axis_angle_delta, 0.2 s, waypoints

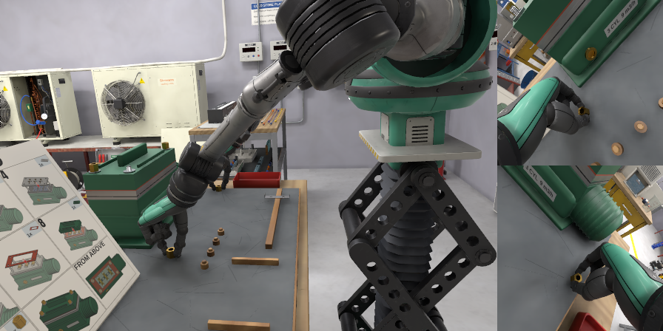R 479 -147 29, -1 -1 -100, 97 25 -1, 5, tips 15 32 124, 16 59 126, 7 45 63, -10 43 56, -22 42 51. L 485 244 27, 0 0 -100, -96 26 0, 5, tips 16 -33 124, 16 -60 125, 6 -45 62, -10 -43 55, -22 -42 50. Base. Camera 213 852 374, 16 -95 -27, -99 -15 -6

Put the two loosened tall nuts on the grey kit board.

right position: 0.0 0.0 -0.2; gripper: 0.0; thumb: 0.0 0.1 0.0; index: 0.0 -0.2 -0.1; middle: 0.0 -0.1 0.0; ring: 0.0 -0.1 0.0; little: 0.1 -0.1 0.1
left position: 0.0 0.0 -0.1; rotation: 0.04 0.82 0.57 0.1; gripper: 0.0; thumb: 0.0 -0.1 0.0; index: 0.0 0.1 0.0; middle: 0.0 0.0 0.0; ring: 0.0 0.1 0.0; little: 0.0 0.0 0.0
base: 0.0 0.0 0.0
